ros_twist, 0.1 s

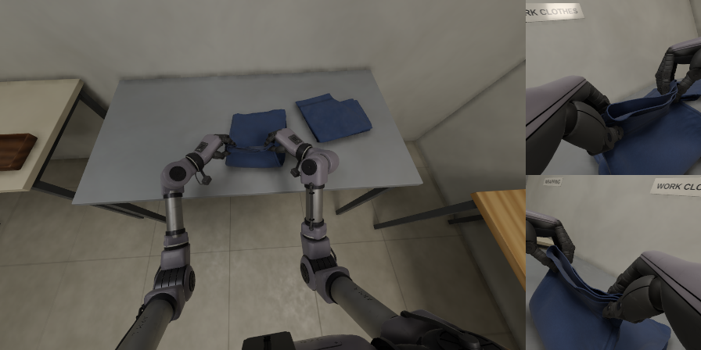R 583 -82 127, 35 52 -78, 77 32 55, 1, tips 14 38 126, 21 55 127, 5 55 128, -11 48 122, -28 48 110. L 590 59 127, 30 -57 -76, -74 36 -57, 0, tips 17 -44 122, 22 -60 126, 5 -58 126, -11 -52 122, -29 -52 110. Base. Head -8 66. Camera 219 -8 689, 40 -6 -91, -14 -99 0

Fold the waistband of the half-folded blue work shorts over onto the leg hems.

right_twist: {linear: {x: 0.000, y: 0.000, z: 0.000}, angular: {x: 0.00, y: 0.00, z: 0.00}}
right_gripper: {position: 0.000}
right_thumb: {thumb_x: 0.000, thumb_y: 0.000, thumb_z: 0.000}
right_index: {index_x: 0.000, index_y: 0.000, index_z: 0.000}
right_middle: {middle_x: 0.000, middle_y: 0.000, middle_z: 0.000}
right_ring: {ring_x: 0.000, ring_y: 0.000, ring_z: 0.000}
right_little: {little_x: 0.000, little_y: 0.000, little_z: 0.000}
left_twist: {linear: {x: 0.000, y: 0.000, z: 0.000}, angular: {x: 0.00, y: 0.00, z: 0.00}}
left_gripper: {position: 0.000}
left_thumb: {thumb_x: 0.000, thumb_y: 0.000, thumb_z: 0.000}
left_index: {index_x: 0.000, index_y: 0.000, index_z: 0.000}
left_middle: {middle_x: 0.000, middle_y: 0.000, middle_z: 0.000}
left_ring: {ring_x: 0.000, ring_y: 0.000, ring_z: 0.000}
left_little: {little_x: 0.000, little_y: 0.000, little_z: 0.000}
cmd_vel: {linear: {x: 0.042, y: -0.005}, angular: {z: 0.00}}
head: {pan: 0.00, tilt: 0.00}
